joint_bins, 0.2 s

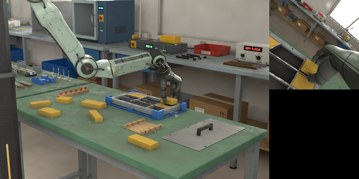R joints 20 26 76 21 -71 -35, 712 -143 67, 0 0 -100, 97 23 0, 43, tips 20 24 149, 31 86 150, 9 87 150, -13 51 67. Torso joints 751. Base. Camera -472 -1691 624, 51 82 -26, 85 -53 0

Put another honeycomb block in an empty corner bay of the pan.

128 127 127 128 130 127 62 128 128 128 128 128 128 128 128 128 128 128 128 128 128 128 128
